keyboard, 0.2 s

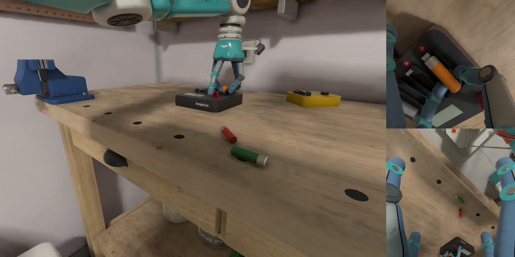R 121 -145 82, 0 100 0, -76 0 65, 126, tips 0 -73 123, 72 0 123, 0 72 123, -72 0 123. L 93 81 556, -1 100 0, 80 1 -61, 16, tips 0 15 123, 80 0 119, 0 -15 123, -80 0 120. Head 41 20. Camera 1007, 0 34 94, 100 0 0

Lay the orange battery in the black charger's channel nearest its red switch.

L> z2 index 9 0 -6 middle 0 -1 0 ring -8 0 -5
